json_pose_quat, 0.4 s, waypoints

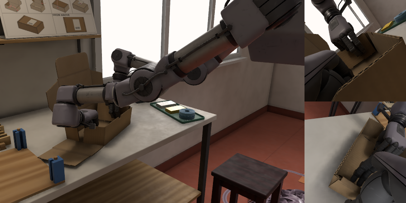R 576 -123 47, -1 -23 -97, 3 97 -23, 35, tips 15 23 125, 23 73 125, 5 73 125, -11 39 60, -27 37 59. L 610 25 12, 6 -44 -90, -12 89 -44, 0, tips 21 -44 80, 21 -49 125, 5 -43 74, -11 -40 66, -27 -37 60. Base. Camera 37 898 472, 34 -89 -31, -93 -37 3
{"right": {"position": [0.576, -0.123, 0.047], "rotation": [0.003, -0.014, -0.993, 0.115], "gripper": 0.035, "thumb": [0.015, 0.023, 0.125], "index": [0.023, 0.073, 0.125], "middle": [0.005, 0.073, 0.125], "ring": [-0.011, 0.039, 0.060], "little": [-0.027, 0.037, 0.059]}, "left": {"position": [0.610, 0.025, 0.012], "rotation": [0.014, -0.063, 0.972, -0.225], "gripper": 0.000, "thumb": [0.021, -0.044, 0.080], "index": [0.021, -0.049, 0.125], "middle": [0.005, -0.043, 0.074], "ring": [-0.011, -0.040, 0.066], "little": [-0.027, -0.037, 0.060]}, "base": [0.000, 0.000, 0.000]}

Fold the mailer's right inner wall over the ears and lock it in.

{"right": {"position": [0.571, -0.128, 0.020], "rotation": [0.011, -0.013, -0.984, 0.179], "gripper": 0.034, "index": [0.023, 0.070, 0.125], "middle": [0.005, 0.072, 0.125], "ring": [-0.011, 0.041, 0.073], "little": [-0.027, 0.037, 0.060]}, "left": {"position": [0.602, 0.029, -0.003], "rotation": [0.015, -0.068, 0.974, -0.217], "index": [0.020, -0.043, 0.123], "ring": [-0.011, -0.041, 0.067]}}
